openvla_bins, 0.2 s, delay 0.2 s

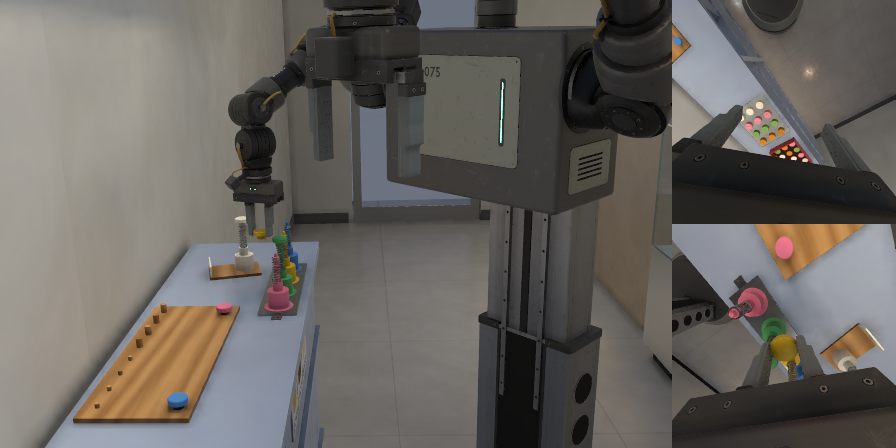R -178 16 1706, 3 96 28, -93 -8 37, 34. L 27 -67 702, 3 96 28, 66 19 -73, 110. Base. Camera 657, -3 -96 -28

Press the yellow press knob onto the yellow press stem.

140 124 154 128 128 128 58 128 128 128 128 128 128 255 128 128 128
